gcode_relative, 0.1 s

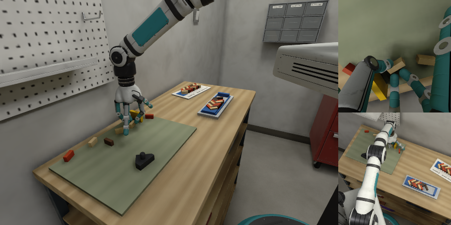R 400 615 857, 0 0 -100, 48 88 -1, 19, tips 0 -17 147, 109 -35 132, 10 14 147, -10 14 147, -113 -37 129. Base. Camera -266 585 1207, 88 -16 -45, -20 -98 -3

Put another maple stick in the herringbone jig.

G91 G1 X-0.5 Y-0.6 Z-1.5 A0.0 B0.0 C0.0 S0.0
M100 (thumb) 0.0 3.1 -0.9
M100 (middle) -1.2 -1.2 -0.8
M100 (ring) 1.5 -1.7 -0.7
